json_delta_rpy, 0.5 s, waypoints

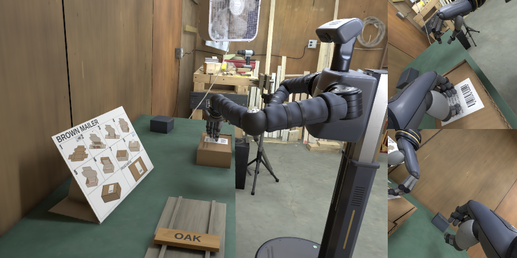R 493 -244 132, 77 -3 -64, 64 10 76, 23, tips 15 28 124, 21 66 125, 4 65 126, -12 66 121, -28 68 109. L 532 -44 94, 0 6 -100, -14 99 6, 22, tips 15 -27 124, 21 -64 124, 4 -65 124, -13 -68 122, -28 -69 109. Base. Camera 417 1315 579, 16 -94 -31, -98 -19 6

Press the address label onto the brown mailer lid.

{"right": {"position": {"x": 2.0, "y": -0.6, "z": -1.4}, "rotation": {"roll": 0.1, "pitch": 0.1, "yaw": -0.5}, "thumb": {"thumb_x": 0.1, "thumb_y": -0.4, "thumb_z": 0.0}, "index": {"index_x": 0.0, "index_y": 0.1, "index_z": 0.0}, "middle": {"middle_x": 0.0, "middle_y": -0.1, "middle_z": 0.0}, "ring": {"ring_x": 0.0, "ring_y": -0.5, "ring_z": 0.1}, "little": {"little_x": 0.0, "little_y": 0.2, "little_z": 0.0}}, "left": {"position": {"x": -27.0, "y": 3.0, "z": 6.0}, "rotation": {"roll": 1.1, "pitch": 0.4, "yaw": -0.1}, "grip": 0.26, "thumb": {"thumb_x": 0.3, "thumb_y": 0.4, "thumb_z": 0.3}, "index": {"index_x": 0.9, "index_y": -2.7, "index_z": 0.8}, "middle": {"middle_x": -0.1, "middle_y": -2.9, "middle_z": 1.1}, "ring": {"ring_x": 0.0, "ring_y": 0.8, "ring_z": 0.0}, "little": {"little_x": 0.1, "little_y": 0.1, "little_z": 0.0}}}
